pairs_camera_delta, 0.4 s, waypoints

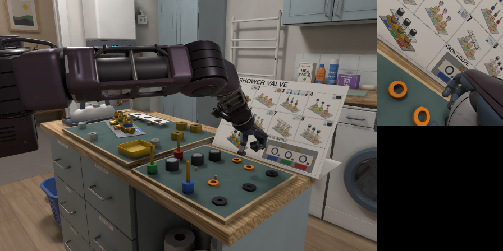R 190 89 874, 0 96 27, 81 -15 57, 26, tips 13 12 90, 13 66 91, 5 37 62, -8 34 55, -18 33 50. Base. Camera 372, 0 -96 -27

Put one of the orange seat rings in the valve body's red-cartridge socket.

position x=+1 y=+53 z=+14 rotation rx=-0.1 ry=+0.1 rz=-0.2 grip=-1 thumb thumb_x=+1 thumb_y=+0 thumb_z=+0 index index_x=+0 index_y=+0 index_z=+0 middle middle_x=+0 middle_y=+0 middle_z=+0 ring ring_x=+0 ring_y=+0 ring_z=+0 little little_x=+0 little_y=+0 little_z=+1
